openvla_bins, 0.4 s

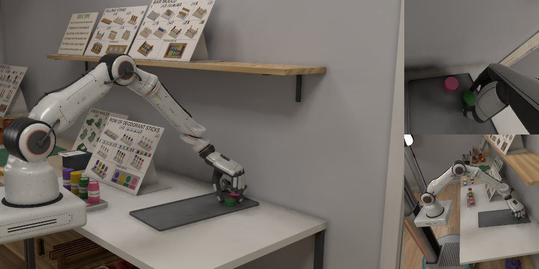R 108 245 1893, 3 98 18, 98 1 -19, 26, tips 21 33 176, 21 100 178, 9 61 105, -14 57 94, -30 55 85. Base. Camera 626, 1 -98 -19

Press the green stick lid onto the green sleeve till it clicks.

128 128 128 128 128 128 37 128 132 128 128 124 127 128 128 128 128 128 128 128 128 128 128 128 128
